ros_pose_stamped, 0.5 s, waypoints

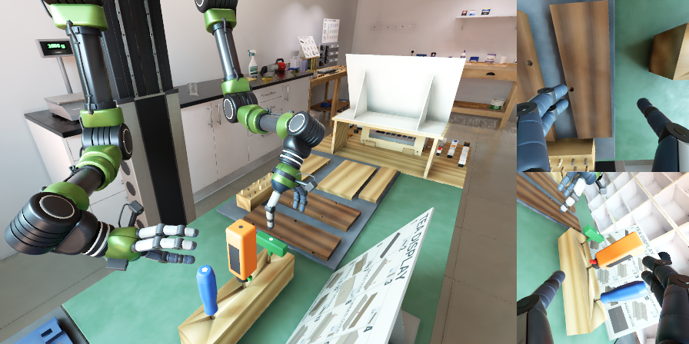R 496 -313 161, 72 66 -22, 47 -23 85, 110, tips 0 -64 145, 12 63 147, -12 63 147. L 531 -16 87, 2 -1 -100, -14 -99 0, 99, tips 0 59 146, 12 -58 146, -12 -58 146. Base. Camera 847 -539 534, -55 70 -46, 79 61 -1
right_pose: {position: {x: 0.4961, y: -0.3131, z: 0.1613}, orientation: {x: 0.482, y: 0.613, z: 0.618, w: 0.099}}
right_gripper: {position: 0.1099}
right_thumb: {thumb_x: 0.0000, thumb_y: -0.0639, thumb_z: 0.1453}
right_index: {index_x: 0.0115, index_y: 0.0631, index_z: 0.1465}
right_middle: {middle_x: -0.0115, middle_y: 0.0631, middle_z: 0.1465}
left_pose: {position: {x: 0.5308, y: -0.0163, z: 0.0874}, orientation: {x: 0.997, y: -0.072, z: 0.010, w: 0.002}}
left_gripper: {position: 0.0995}
left_thumb: {thumb_x: 0.0000, thumb_y: 0.0589, thumb_z: 0.1456}
left_index: {index_x: 0.0115, index_y: -0.0577, index_z: 0.1465}
left_middle: {middle_x: -0.0115, middle_y: -0.0577, middle_z: 0.1465}
base: {forward: 0.0000, left: 0.0000, turn_left: 0.000}

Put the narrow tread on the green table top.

right_pose: {position: {x: 0.4511, y: -0.1345, z: 0.1568}, orientation: {x: 0.490, y: 0.389, z: 0.778, w: -0.048}}
right_gripper: {position: 0.1101}
right_thumb: {thumb_x: 0.0000, thumb_y: -0.0641, thumb_z: 0.1460}
right_index: {index_x: 0.0115, index_y: 0.0631, index_z: 0.1470}
right_middle: {middle_x: -0.0115, middle_y: 0.0631, middle_z: 0.1470}
left_pose: {position: {x: 0.5185, y: -0.0147, z: 0.0848}, orientation: {x: 1.000, y: -0.011, z: 0.001, w: 0.005}}
left_gripper: {position: 0.0993}
left_thumb: {thumb_x: 0.0000, thumb_y: 0.0592, thumb_z: 0.1456}
left_index: {index_x: 0.0115, index_y: -0.0579, index_z: 0.1464}
left_middle: {middle_x: -0.0115, middle_y: -0.0579, middle_z: 0.1464}
base: {forward: 0.0000, left: -0.0001, turn_left: -0.001}
